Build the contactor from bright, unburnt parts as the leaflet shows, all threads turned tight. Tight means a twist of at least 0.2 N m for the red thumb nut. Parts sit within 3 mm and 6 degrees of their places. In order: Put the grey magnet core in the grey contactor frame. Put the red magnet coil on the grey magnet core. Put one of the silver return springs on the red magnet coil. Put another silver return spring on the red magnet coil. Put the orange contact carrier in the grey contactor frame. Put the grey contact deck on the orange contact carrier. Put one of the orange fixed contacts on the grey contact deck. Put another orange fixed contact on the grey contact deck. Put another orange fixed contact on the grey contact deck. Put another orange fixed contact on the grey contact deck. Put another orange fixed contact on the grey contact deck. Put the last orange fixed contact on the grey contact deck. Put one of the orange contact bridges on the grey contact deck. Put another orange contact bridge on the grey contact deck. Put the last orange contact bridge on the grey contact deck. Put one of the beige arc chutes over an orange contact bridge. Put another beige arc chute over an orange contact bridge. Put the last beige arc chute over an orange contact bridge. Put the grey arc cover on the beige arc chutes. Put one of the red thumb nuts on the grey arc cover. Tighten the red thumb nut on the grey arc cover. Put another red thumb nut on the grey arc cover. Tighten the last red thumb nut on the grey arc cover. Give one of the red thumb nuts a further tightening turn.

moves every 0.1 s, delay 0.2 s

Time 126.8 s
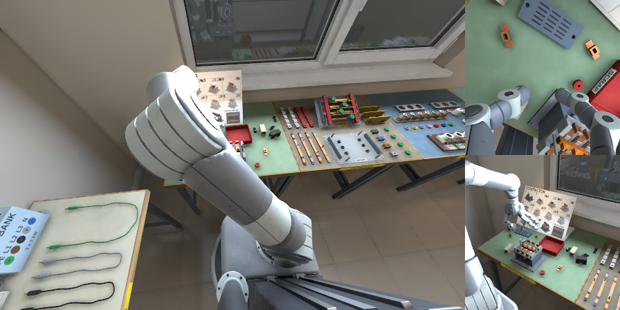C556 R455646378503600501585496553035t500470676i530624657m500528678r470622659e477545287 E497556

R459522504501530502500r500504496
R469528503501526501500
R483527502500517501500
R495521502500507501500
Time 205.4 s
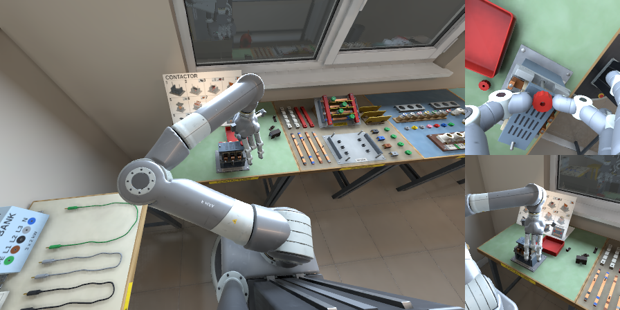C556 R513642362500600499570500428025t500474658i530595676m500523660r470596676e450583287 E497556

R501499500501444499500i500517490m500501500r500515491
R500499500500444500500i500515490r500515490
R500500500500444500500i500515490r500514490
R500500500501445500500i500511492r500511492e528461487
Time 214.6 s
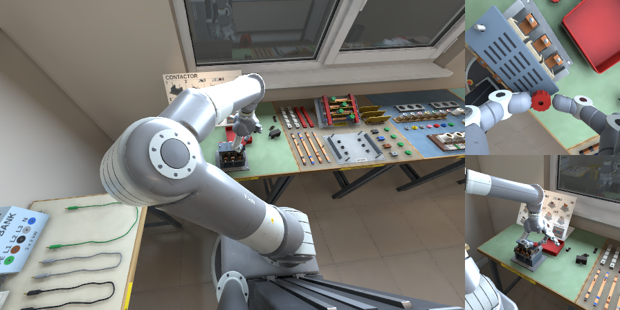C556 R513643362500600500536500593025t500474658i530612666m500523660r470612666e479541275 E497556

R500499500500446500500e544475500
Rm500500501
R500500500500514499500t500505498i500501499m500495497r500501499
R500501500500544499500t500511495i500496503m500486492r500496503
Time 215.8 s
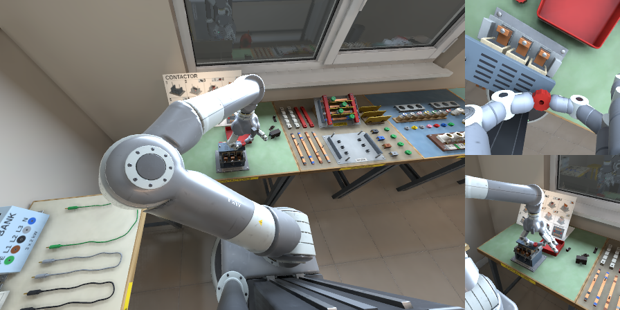C556 R513643361501600500593499536018t500478657i530604673m500518659r470609669e462558278 E497556

R500500502500552500500t500508497m500489495e478542516
R501500502499552500500m500490495r500495502
R501500502499552500500t500507497r500494503
R501500502500552501500m500490496r500494503
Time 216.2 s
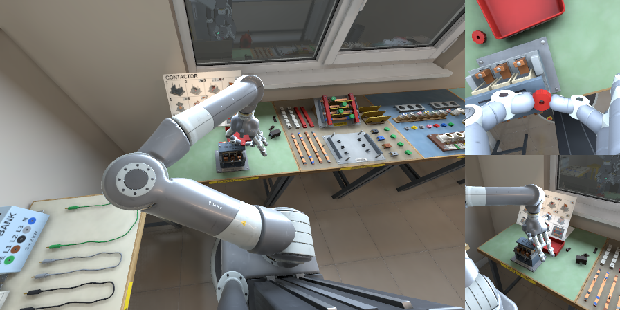C556 R513643361501600500590499457018t500478657i530604673m500519659r470604672e452577284 E497556

R501500501500552501500t500506497r500494503
R501500501499545501500t500503499i500502499m500495498r500498501e494533517
R501500501499533500500t500499500i500501500m500499500r500503498
R502500501499519500500t500498500m500501500r500504498
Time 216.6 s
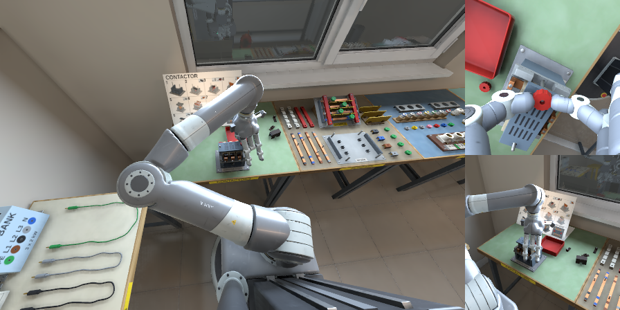C556 R513643361500600500535500406019t500478658i530604673m500520660r470597675e447593290 E497556

R502500501499508501500t500497500m500502500
hold
Ri500502499r500502499
Rm500500499
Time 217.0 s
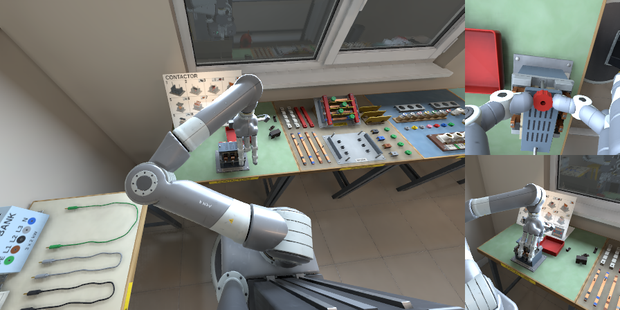C556 R513643361500600499518499402024t500475658i530604673m500523660r470601673e447597292 E497556

R500500500500487500500
R500500500500464500500
R501500499500449500500
R501500500501446500500i500504497r500505497
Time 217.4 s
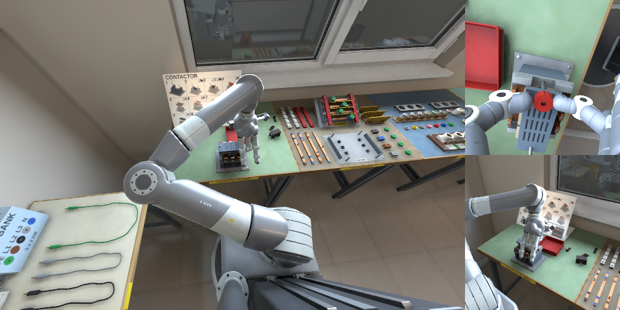C556 R513643361500600499543499410025t500475658i530606672m500523659r470602673e448591290 E497556

R500500500501446500500i500510493r500513491
R500499500500446500500i500510493r500515490e515461484
R500499500500445500500i500510492
R500500500501446500500i500508494r500509494
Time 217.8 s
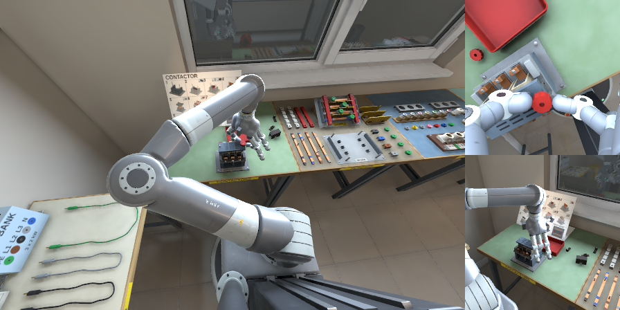C556 R513643362500600499596500472025t500475658i530614666m500523659r470613666e454572283 E497556

R500500500501446500500r500505496
R501499500501446499500i500505496m500500501
R500499500500446499500i500505496e531463490
R500500499500446500500
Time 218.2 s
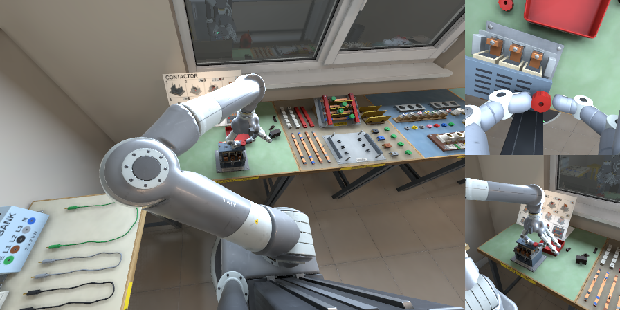C556 R513643362500600500584500554025t500474658i530619662m500523660r470621660e466553277 E497556

R500500500500446500500
R501500500500446500500e542468495
R500499500500446500500t500501500i500503497m500499500r500503497
R500499500500446500500t500505498i500502498m500492497r500501500e546474499
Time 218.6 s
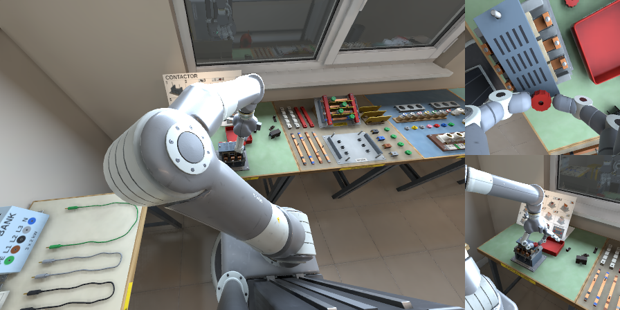C556 R513643362500600500516500599026t500474658i530621660m500523660r470622659e484538275 E497556

Rt500511495i500498501m500484492r500494505
R500500500500514500500t500516492i500495504m500476486
R499500500500544500500t500513493i500493505m500480488r500492506e460521500
R500500500500552500500t500513494i500495504m500481490r500492506
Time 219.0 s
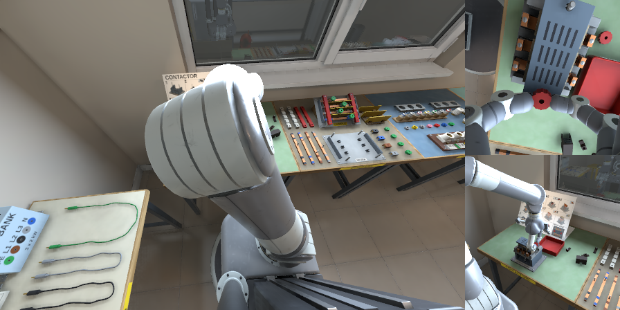C556 R513643362500600500480500598017t500477657i530616664m500518658r470618662e493532274 E497556

R500500501500553500500t500512495i500496502m500482491r500492505
R500499501500553500500t500511495i500499501m500484492r500492505
R500500501500552500500t500510495m500485493r500492505e460538507
R500500501500552500500t500509496i500495503m500487494r500492505
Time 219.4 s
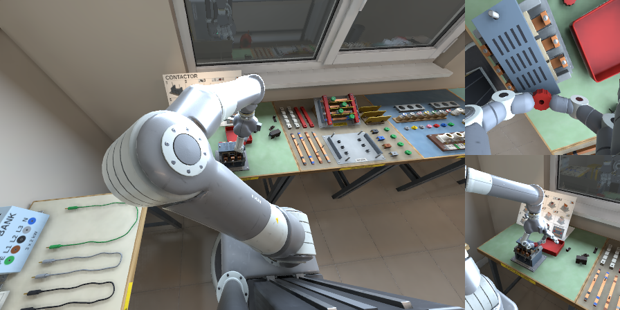C556 R513643361500600500557500582017t500478657i530609670m500518659r470609669e474546275 E497556

R500500502500552500500t500508496i500497502m500489494r500492505
R500500502500552500500t500507497m500489495r500492504
R500500502500553500500i500498501m500490495
R500500502499552500500t500506497i500499500m500491496r500496502
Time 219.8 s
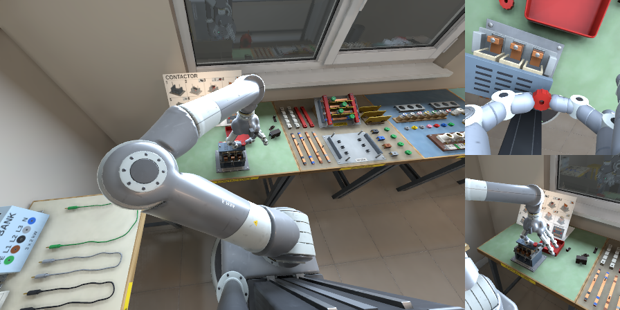C556 R513643361501600500599499516017t500477657i530606671m500518659r470600674e459563279 E497556

R501500502499552501500i500499500r500497501e481541518
R501500502500552501500i500498501m500491496
R501500502500552500500i500495502
R501500502499552501500i500495503
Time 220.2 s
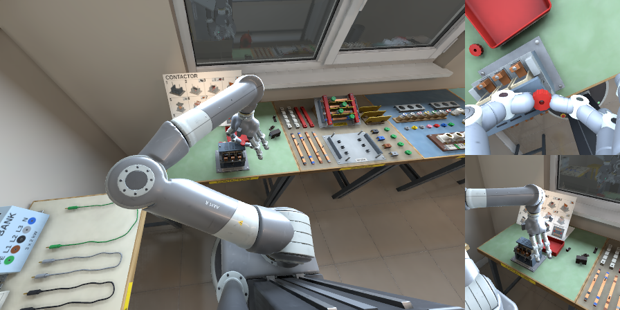C556 R513643361501600500580500440018t500477657i530604672m500519659r470595676e450582285 E497556

R501500502499546501500t500503499i500499501m500495498
R501500502499534500500t500499500i500504498m500499500
R502500501500507500500t500498500m500501500
R502501501500473501500t500497500m500502500
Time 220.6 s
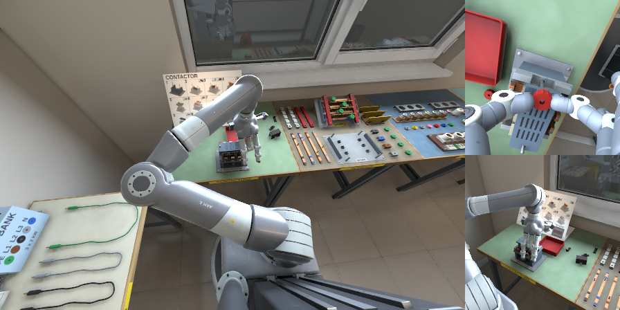C556 R513643361501600500525500403019t500478657i530602674m500520660r470595676e447596291 E497556

R501500500499452501500t500497500
R500499500500446500500e510461485
R500500500500445500500t500499500m500500499
R500500500500445500500
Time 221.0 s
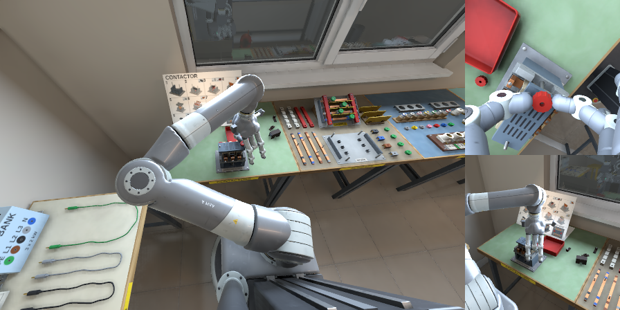C556 R513643361500600500576500435024t500475657i530604672m500522660r470595676e450582286 E497556

R500499501501446500500i500506496m500501500r500510495
R500499500501446500500i500513491r500517491
R500500500500446500500i500514490r500517490e525461487
R501500500500446500500r500514491
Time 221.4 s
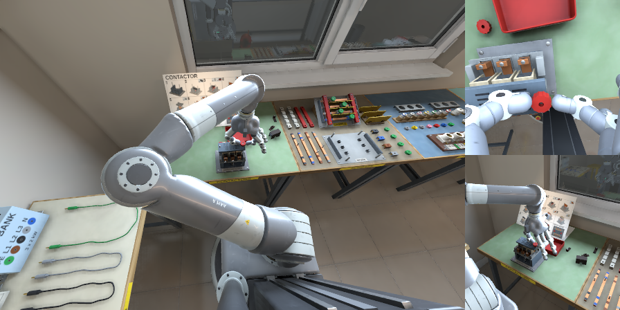C556 R513643362500600500599500514025t500474657i530610669m500523660r470603672e459563280 E497556

R500500500501446500500
R500499499501446500500
R501499499500446500500e538466493
R500500500500446500500
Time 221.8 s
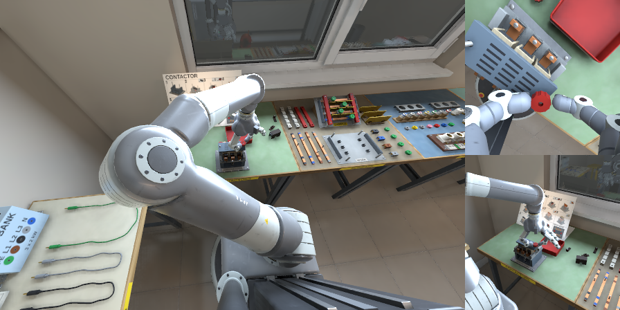C556 R513643362500600500555500584026t500474657i530619662m500523660r470616664e475545275 E497556

R499500501500446500500t500505500i500506495m500495500r500508493
R500499500501446500500t500502500i500505496m500498499r500508494
R501499500501459500500t500506498i500499500m500490496r500502498e534482499
R500500500500481500500t500511495i500493505m500484491r500493505
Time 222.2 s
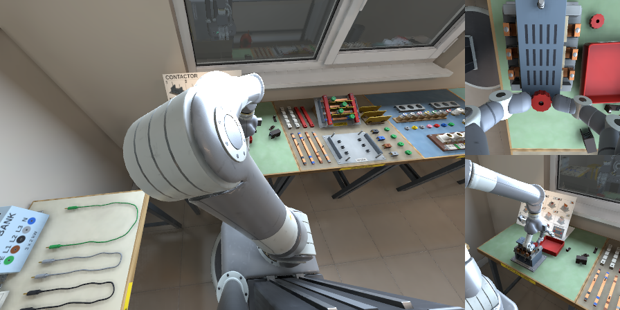C556 R513643362500600500473500596022t500475658i530623658m500520660r470622659e495531274 E497556

Rt500513493i500492506m500480488r500493506
Ri500492506m500483490r500492506
Rt500513494i500492505m500482491r500492505
R500499500500513500500t500511495i500492505m500484492r500492505
